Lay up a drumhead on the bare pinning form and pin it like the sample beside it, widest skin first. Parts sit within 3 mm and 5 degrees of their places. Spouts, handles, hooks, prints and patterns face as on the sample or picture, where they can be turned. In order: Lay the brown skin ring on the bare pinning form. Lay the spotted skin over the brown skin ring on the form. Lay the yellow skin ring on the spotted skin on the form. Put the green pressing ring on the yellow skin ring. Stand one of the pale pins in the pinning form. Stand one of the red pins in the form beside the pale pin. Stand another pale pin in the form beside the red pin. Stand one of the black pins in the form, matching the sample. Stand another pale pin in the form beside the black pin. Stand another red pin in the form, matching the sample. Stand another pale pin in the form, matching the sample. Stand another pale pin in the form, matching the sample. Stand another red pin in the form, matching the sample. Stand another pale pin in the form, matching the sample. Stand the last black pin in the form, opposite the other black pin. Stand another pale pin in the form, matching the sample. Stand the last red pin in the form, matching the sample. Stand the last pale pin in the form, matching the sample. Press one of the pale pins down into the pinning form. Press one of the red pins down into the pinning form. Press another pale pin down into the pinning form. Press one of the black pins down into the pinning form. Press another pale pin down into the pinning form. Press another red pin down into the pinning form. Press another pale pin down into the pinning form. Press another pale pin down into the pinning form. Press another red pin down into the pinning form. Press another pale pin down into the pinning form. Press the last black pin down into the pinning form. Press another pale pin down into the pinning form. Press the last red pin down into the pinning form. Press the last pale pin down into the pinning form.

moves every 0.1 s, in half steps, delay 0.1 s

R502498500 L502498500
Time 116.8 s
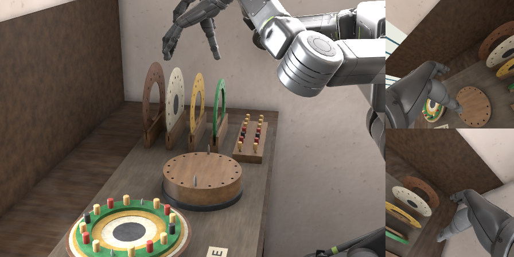C523 R500566620500600500401500513096t515488623i521606624m504606625r487607622l472604602e564577649 L499567527500600500599500487096t515512623i521394624m504394625r487393622l472396602e554556460

R504492501 L504492499
R504476501e503482494 L504476501e496502513
R504458501500500502500e507464489 L504458501500500502500e495496521
R504444499e508452487 L504446501e497484523
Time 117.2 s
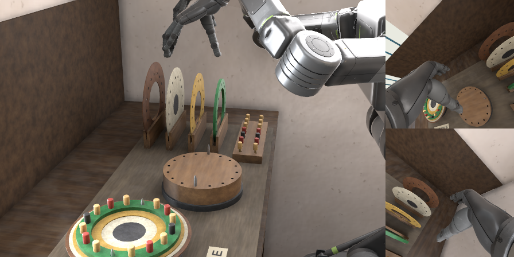C523 R501561621500600500401500513096t515488623i521606624m504606625r487607622l472604602e564573647 L499562527500600500599500487096t515512623i521394624m504394625r487393622l472396602e553555462

R504442499e504448485 L504442499e497476525
R502446500e502450486 L502444502e495474525
R500458502e504460487 L500456500e498476518
R500462500e505462489 L500462502e500478516
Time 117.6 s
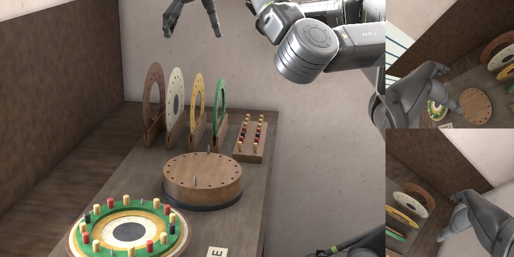C523 R501551620500600500401500513096t515488623i521606624m504606625r487607622l472604602e565563645 L499552527500600500599500487096t515512623i521394624m504394625r487393622l472396602e553550467

R500462500e505462489 L500462500e500480516
R502470500500500500500e507470491 L502472502e500486516
R502488502e503488492 Le498500514
L502498502
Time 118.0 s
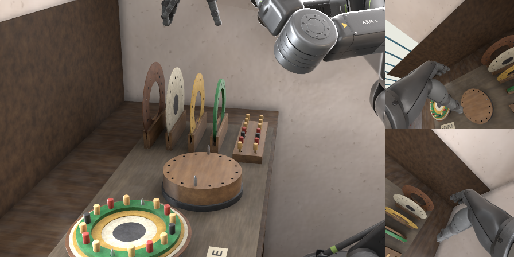C523 R501545620500600500401500513096t515488623i521606624m504606625r487607622l472604602e567557643 L499546527500600500599500487096t515512623i521394624m504394625r487393622l472396602e553547469

L500502500500500498500
R502494500500500500500 L502494500
hold
hold
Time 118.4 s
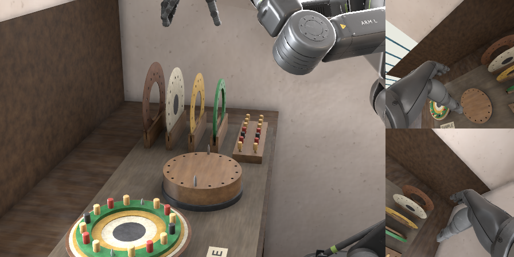C523 R500545620500600500401500513096t515488623i521606624m504606625r487607622l472604602e566558642 L499547527501600500599499487096t515512623i521394624m504394625r487393622l472396602e552548470

B500502500
B500509499
B500519499
B501529498
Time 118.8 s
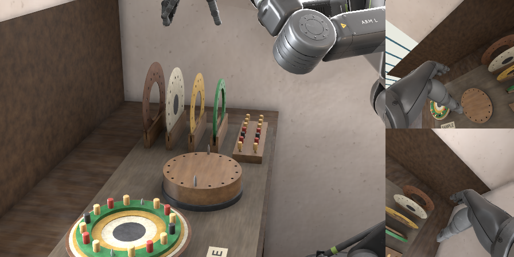C523 R500546619500600500401500513096t515488623i521606624m504606625r487607622l472604602e566558639 L499546525500600500599500487096t515512623i521394624m504394625r487393622l472396602e552548466

B501538498
B501545497
B501551497
B502555497
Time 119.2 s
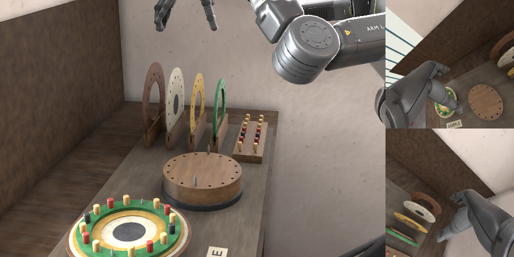C523 R497545599500600500401500514096t515488623i521606624m504606625r487607622l472604602e564558620 L495547505501600500599499486096t515512623i521394624m504394625r487393622l472396602e548548448

B502558497
B502560496
B501559496
B501557497
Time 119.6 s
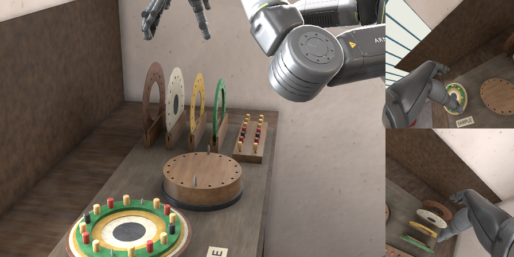C523 R494545575500600500401500515096t515488623i521606624m504606625r487607622l472604602e560558595 L490547481501600500599499485096t515512623i521394624m504394625r487393622l472396602e542548423

B501552497
R505498505 B502547497
B501540497
B501533498
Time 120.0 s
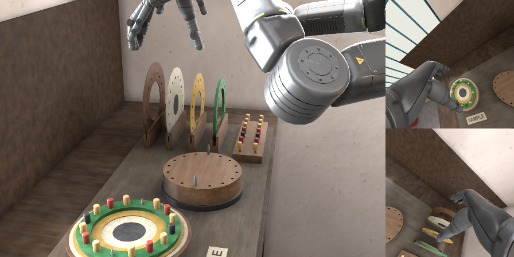C523 R491545555500600500401500516096t515488623i521606624m504606625r487607622l472604602e557558576 L486547461501600501599500484096t515512623i521394624m504394625r487393622l472396602e538548404

B500524499
B500514499
hold
hold
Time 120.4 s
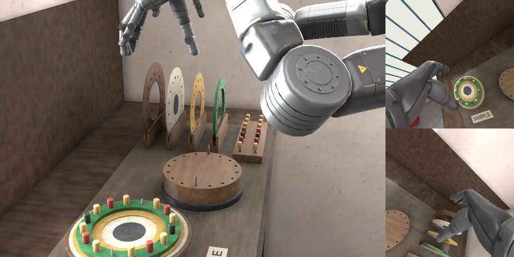C523 R490545548500600500401500516096t515488623i521606624m504606625r487607622l472604602e556558569 L485547454501600501599500484096t515512623i521394624m504394625r487393622l472396602e536547397

hold
hold
hold
hold
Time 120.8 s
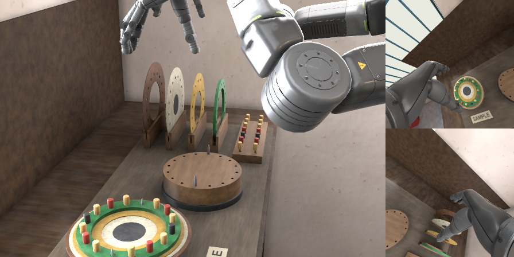C523 R490545550500600500401500516096t515488623i521606624m504606625r487607622l472604602e556558569 L485546456501600500599499484096t515512623i521394624m504394625r487393622l472396602e537548397

hold
hold
hold
hold
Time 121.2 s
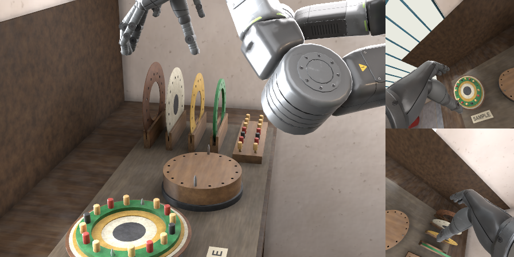C523 R490545549500600500401500516096t515488623i521606624m504606625r487607622l472604602e556558569 L485547455501600500599500484096t515512623i521394624m504394625r487393622l472396602e537548397

Rr500497501
Ri501500500m501500500r500476499l501488505
Ri502500500m502500500r501442481l505457504
Rr502439455l507437481
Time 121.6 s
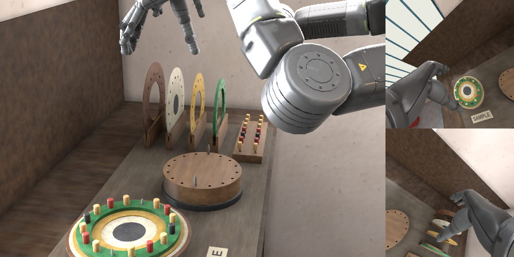C523 R490545549500600500401500516096t515488623i522605624m505606625r487580620l473590608e556558569 L485547455501600500599499484096t515512623i521394624m504394625r487393622l472396602e537548397

Ri502500500r503460449l506449455
Rl502476457
Rr501499487
Rl501500494
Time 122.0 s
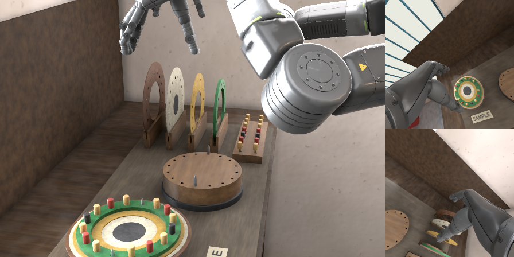C523 R490545549500600500401500516096t515488623i524605624m506606625r490540570l478539564e556558569 L485547455501600500599500484096t515512623i521394624m504394625r487393622l472396602e537548397

R502500502t500503501i500493501m500496500r500500496l501500496 L504498497
R499504508t500509501i500488501m500491500 L511500488
R495510521498500500500t500511501i500486501m500488500 L521506475e517498461
R491518536494502501500t500511501i500488500m500488500 L534512457500502500500e531490433
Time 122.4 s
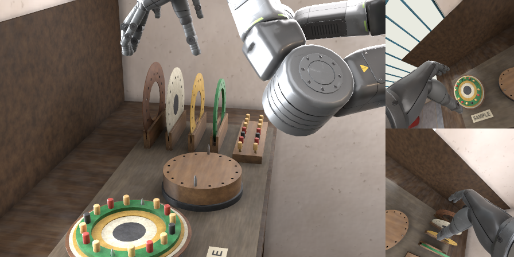C523 R489547551500600500401500516085t515496624i524594626m506598625r490540566l479539560e557558570 L487547453500600500599500484096t515512623i521394624m504394625r487393622l472396602e538548394

R486524546492502501500t500511500i500489500m500488500 L544514439e545490415
R483528553492502503500t500512500i500489500m500488500 L553518428500504500500e553504416
R482530557492502503500t500511500i500489500m501488500 L556520424e560514419
R482532557492502501500t500511500i500488500m501488500 L558522423500504500500e568516420
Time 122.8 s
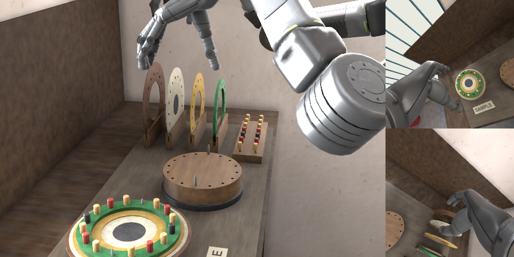C523 R485552561499600494402500518058t515509625i524580626m506584625r490540566l479539560e560562574 L497551439500600500598500482096t515512623i521394624m504394625r487393622l472396602e549548376

R482534559492502501500t500511500i500488500m500488500 L556522424
R482532557492502503500t500510500i500494500m500488500 L553520428
R482532557492502503500t500510500i500495500m500495500 L546516439500502500500
R482532559492502503500t500501500i500498500m500498500 L534510457
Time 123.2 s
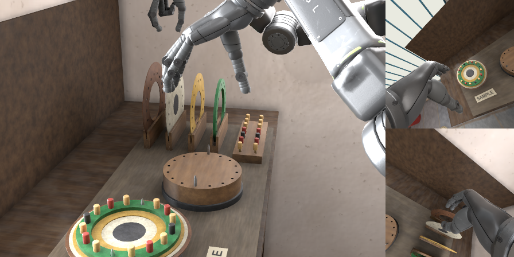C523 R481560573498599488402500519034t515521625i524570626m506570625r490540566l479539560e563564578 L507556424499600500598501480096t515512623i521394624m504394625r487393622l472396602e565549361

R480534559492502503500t501509498i499493498m500495498r500501499l500500499 L523506475
R480532559494500503500t500502500i500499500m500497500r500501500 L511502490500502498500
R480532559494502501500t500507499i500497499m500497499r500500499
R482532559492502501500t499498501i500502501m500501501r500500501
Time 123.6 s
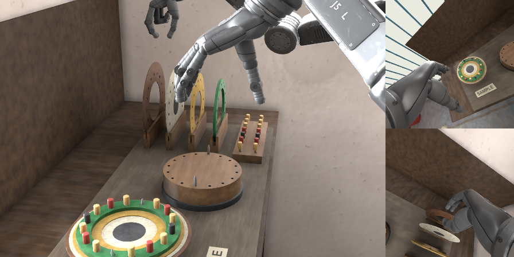C523 R476567585497599483402500520025t515526624i524566625m506567625r490541566l479539559e564564581 L510557421500600500598500479096t515512623i521394624m504394625r487393622l472396602e570549358

R482532557492502503500t499500500i500502500
R483532555492502503500
R485536551i500501500
R486542544498500502500
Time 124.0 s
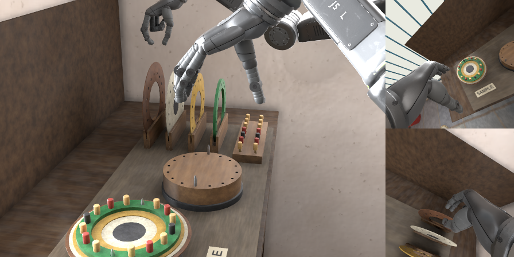C523 R472574596496597478402501521027t515526624i524568625m506568625r490540567l479539559e564561582 L510557421500600500598500479096t515512623i521394624m504394625r487393622l472396602e570549358

R489546538498500502500
R490546532
R491540525
R494528517
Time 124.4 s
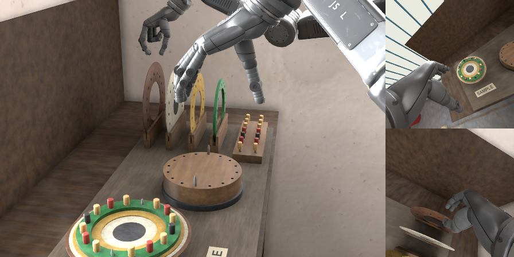C523 R469584602496597477402500521027t515526624i523568625m506568625r490540567l479539559e564559582 L510557421500600500598500479096t515512623i521394624m504394625r487393622l472396602e570549358

R499518510
hold
R502502502
hold
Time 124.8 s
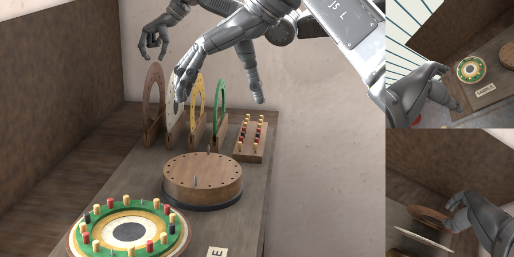C523 R468587604495597477402500521027t515526624i523568625m506568625r490540567l479539559e564559582 L510557421500600500598500479096t515512623i521394624m504394625r487393622l472396602e570549358

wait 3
R504496499
R504494499 L504496499
hold
hold
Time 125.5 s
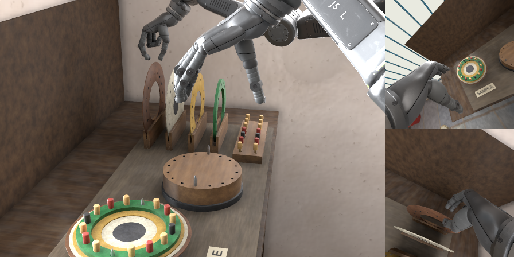C523 R468587604495597477402500521027t515526624i523568625m506568625r490540567l479539559e564559582 L510557421500600500598500479096t515512623i521394624m504394625r487393622l472396602e570549358

hold
R505510503t500503500i500497500m500496500
R506522503t500504500i500496500m500495500
R506530501t500504500i500496500m500495500
R504528497t500504500i500495500m500495500
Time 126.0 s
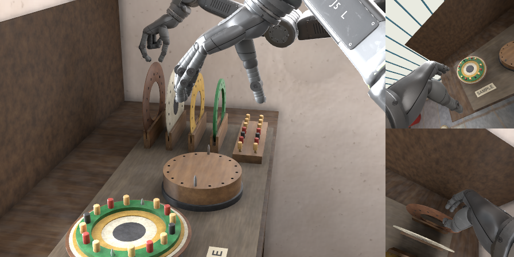C523 R469590604495597477402500521020t515529624i523565625m506564625r490540567l479539559e565562583 L510557420500600500598500479096t515512623i521394624m504394625r487393622l472396602e570549358

R501522496t500504500i500495500m500495500
R501512496i500495500m500495500
Rt500504500i500495500m500495500
R502500500t500504500i500495500m500495500
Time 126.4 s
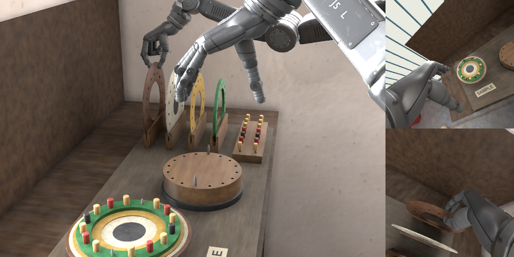C523 R469594603495597477402500521011t515533624i523559625m506558625r490540567l479539559e565564582 L510557421500600500598500479096t515512623i521394624m504394625r487393622l472396602e570549358

Rt500504500i500495500m500495500
Rt500504500i500495500m500494500
Rt500504500i500495500
Rt500504500
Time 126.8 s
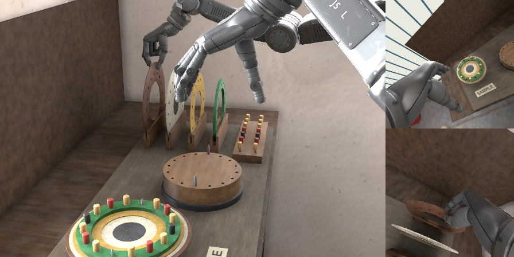C523 R469594603495597477402500521001t515537624i524554626m507552626r490540567l479539559e565564582 L510557421500600500598500479096t515512623i521394624m504394625r487393622l472396602e570549358

R502488502t501507498i499497499m499496498r500500499
R502476500t502520492i498491496m499490494r500500497l500501498
R502454498t504532483i496485492m498484489l501500497
R501438492t505533481i496484491m498483489r500500497
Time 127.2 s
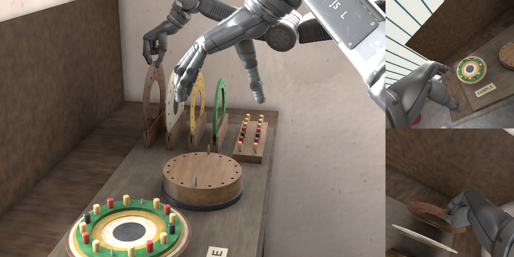C523 R469591603495597477402500521000t515539624i524551625m507551625r490540565l479539558e565562582 L510557421500600500598500479096t515512623i521394624m504394625r487393622l472396602e570549358

R498424472t504534482i495483492m497482490r500500497l501501498
R493426447l500500498
R484438415502498500500r500500497l500500498
R481456392506494497500r500500497l500500498
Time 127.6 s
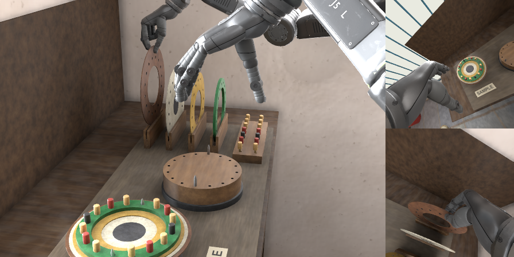C523 R467577596495597478402500521000t515540624i523551625m507550625r490540562l479540555e562559579 L510557421500600500598500479096t515512623i521394624m504394625r487393622l472396602e570549358

R483472377514486496500
R486480369520478495500m497483489r500500497l500501498
R490486366525468494500
R492484366531462494500
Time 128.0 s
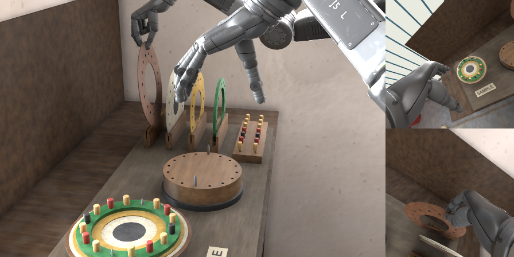C523 R464572570500599488400501509000t515540624i523551625m507550626r491540558l479540553e556559568 L510557420500600500598500479096t515512623i521394624m504394625r487393622l472396602e570549358

R496480367535460493500r499501499l500501499
R500482371537458491500
R505488376537458491500
R510498384537458491500m497482489r500501499l500501499
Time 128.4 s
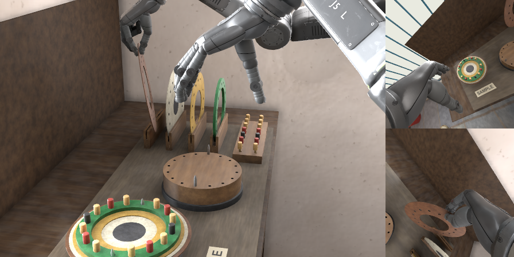C523 R463569544505599515402508481000t515540624i523551625m507550626r490541557l478541552e551554554 L510557420500600500598500479096t515512623i521394624m504394625r487393622l472396602e570549358

R517506389537456493500e488484443
R522508394537456493500e491480453
R533512403537458493500r500502499e493480467
R543518413537458491500e495480478
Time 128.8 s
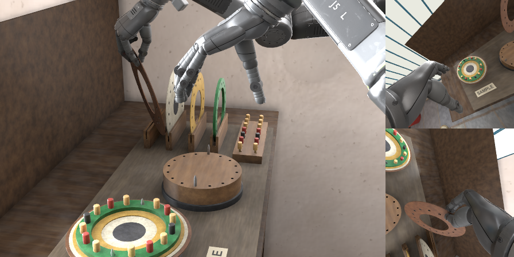C523 R466570521501590543413522456000t515540624i523551625m507550626r490542556l478542551e549550544 L510557420500600500598500479096t515512623i521394624m504394625r487393622l472396602e570549358

R554522420537458491500e499484490
R561526427535458491500e497482494
R566530434537458491500e500476498
R571536442537458491500e497472494
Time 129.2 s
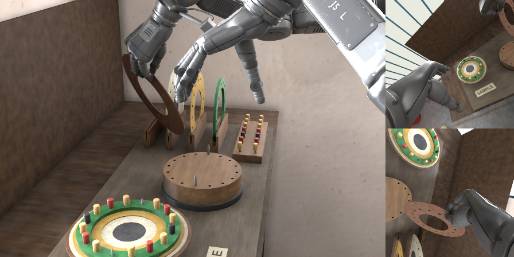C523 R477575505489576565431542440000t515540624i523551625m507550626r490543556l478542551e549546543 L510557420500600500598500479096t515512623i521394624m504394625r487393622l472396602e570549358

R578542449537456491500e500470502
R583550460537458491500e500478500
R585556470537458491500e499498494
R587560474537458491500e498514486
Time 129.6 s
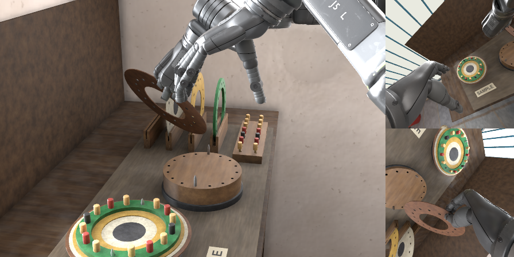C523 R492584496471556577454562437000t515540624i523551625m507550626r490543556l478542551e549542543 L510557420500600500598500479096t515512623i521394624m504394625r487393622l472396602e570549358

R584560480537458491500
R580558491537458491500
R577558500539458491500e503546494
R574558506537458491500e508572497
